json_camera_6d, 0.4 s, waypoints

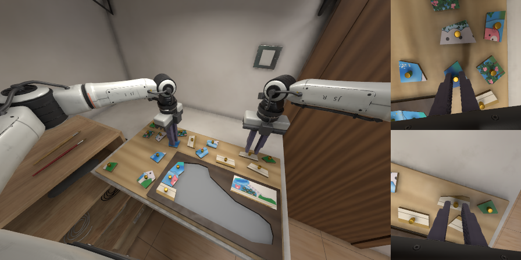R 228 79 526, 0 74 67, 97 17 -19, 24. L -99 49 592, 0 74 67, 41 -61 68, 14. Base. Camera 467, 0 -75 -67
{"right": {"position": [0.228, 0.079, 0.526], "rotation": [0.252, -0.646, 0.720, 0.968, 0.169, -0.187], "gripper": 0.024}, "left": {"position": [-0.099, 0.049, 0.592], "rotation": [-0.911, -0.275, 0.307, 0.412, -0.609, 0.677], "gripper": 0.014}, "base": [0.000, 0.000, 0.000]}

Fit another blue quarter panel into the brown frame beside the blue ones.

{"right": {"position": [0.227, 0.079, 0.526], "rotation": [0.251, -0.646, 0.721, 0.968, 0.169, -0.187], "gripper": 0.024}, "left": {"position": [-0.099, 0.043, 0.587], "rotation": [-0.916, -0.268, 0.299, 0.402, -0.615, 0.679], "gripper": 0.000}, "base": [0.000, 0.000, 0.000]}
